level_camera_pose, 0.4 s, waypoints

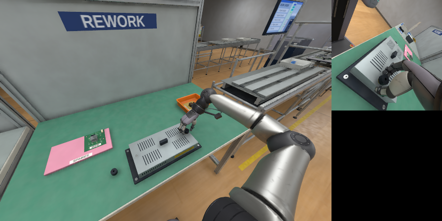R 109 440 374, 1 100 -1, -91 0 -40, 34, tips 13 16 105, 20 62 106, 6 62 105, -9 34 55. Base. Camera 1305, 0 63 77, 100 0 0
R527610343501600499409500460034t500500500i500500500m500500500r500500500 B500500500

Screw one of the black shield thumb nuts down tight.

R527610343500600500483500401033m500499500r500500499
